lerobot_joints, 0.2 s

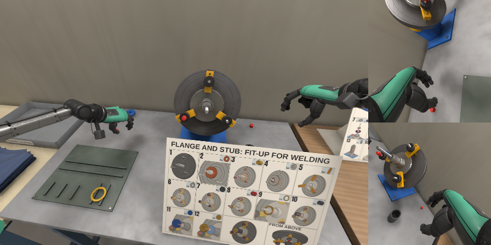R joints 56 70 -49 106 79 -51 2, 538 -267 248, 18 10 -98, 86 48 21, 53, tips 14 13 125, 24 80 126, 6 81 126, -10 40 66, -21 39 60. L joints 55 70 -69 92 78 -34 -28, 542 358 87, 24 20 -95, -73 68 -4, 33, tips 15 -23 125, 24 -71 125, 7 -71 125, -10 -40 66, -22 -40 60. Torso joints 365. Base. Head 9 40. Camera 95 14 565, 74 12 -66, 16 -99 0
{"right_j1.pos": 55.5, "right_j2.pos": 70.1, "right_j3.pos": -49.1, "right_j4.pos": 105.7, "right_j5.pos": 78.8, "right_j6.pos": -50.5, "right_j7.pos": 2.0, "right_grip.pos": 55, "right_thumb_x.pos": 14.4, "right_thumb_y.pos": 12.8, "right_thumb_z.pos": 124.8, "right_index_x.pos": 23.9, "right_index_y.pos": 80.4, "right_index_z.pos": 125.7, "right_middle_x.pos": 6.1, "right_middle_y.pos": 80.9, "right_middle_z.pos": 125.7, "right_ring_x.pos": -9.8, "right_ring_y.pos": 40.2, "right_ring_z.pos": 65.7, "right_little_x.pos": -21.5, "right_little_y.pos": 39.4, "right_little_z.pos": 59.6, "left_j1.pos": 54.6, "left_j2.pos": 70.4, "left_j3.pos": -69.1, "left_j4.pos": 92.1, "left_j5.pos": 78.3, "left_j6.pos": -33.8, "left_j7.pos": -28.0, "left_grip.pos": 34, "left_thumb_x.pos": 15.1, "left_thumb_y.pos": -22.7, "left_thumb_z.pos": 124.6, "left_index_x.pos": 23.7, "left_index_y.pos": -70.5, "left_index_z.pos": 125.3, "left_middle_x.pos": 6.7, "left_middle_y.pos": -70.8, "left_middle_z.pos": 125.4, "left_ring_x.pos": -9.9, "left_ring_y.pos": -40.0, "left_ring_z.pos": 66.0, "left_little_x.pos": -21.7, "left_little_y.pos": -39.5, "left_little_z.pos": 59.5, "t1.pos": 365.3, "forward.pos": 0.0, "left.pos": 0.0, "turn_left.pos": 0.0, "pan.pos": 9.2, "tilt.pos": 40.1}

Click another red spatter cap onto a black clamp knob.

{"right_j1.pos": 55.6, "right_j2.pos": 70.1, "right_j3.pos": -49.1, "right_j4.pos": 105.7, "right_j5.pos": 78.9, "right_j6.pos": -50.6, "right_j7.pos": 2.0, "right_grip.pos": 55, "right_thumb_x.pos": 14.5, "right_thumb_y.pos": 12.8, "right_thumb_z.pos": 124.8, "right_index_x.pos": 23.8, "right_index_y.pos": 80.3, "right_index_z.pos": 125.7, "right_middle_x.pos": 6.0, "right_middle_y.pos": 81.2, "right_middle_z.pos": 125.7, "right_ring_x.pos": -9.8, "right_ring_y.pos": 40.2, "right_ring_z.pos": 65.5, "right_little_x.pos": -21.3, "right_little_y.pos": 39.5, "right_little_z.pos": 59.7, "left_j1.pos": 57.5, "left_j2.pos": 66.3, "left_j3.pos": -70.3, "left_j4.pos": 80.4, "left_j5.pos": 86.6, "left_j6.pos": -36.0, "left_j7.pos": -30.5, "left_grip.pos": 34, "left_thumb_x.pos": 15.1, "left_thumb_y.pos": -21.9, "left_thumb_z.pos": 124.6, "left_index_x.pos": 23.7, "left_index_y.pos": -70.6, "left_index_z.pos": 125.3, "left_middle_x.pos": 6.6, "left_middle_y.pos": -70.3, "left_middle_z.pos": 125.4, "left_ring_x.pos": -10.0, "left_ring_y.pos": -40.3, "left_ring_z.pos": 65.4, "left_little_x.pos": -21.5, "left_little_y.pos": -39.5, "left_little_z.pos": 59.5, "t1.pos": 364.8, "forward.pos": 0.1, "left.pos": 0.0, "turn_left.pos": 0.0, "pan.pos": 9.2, "tilt.pos": 40.1}
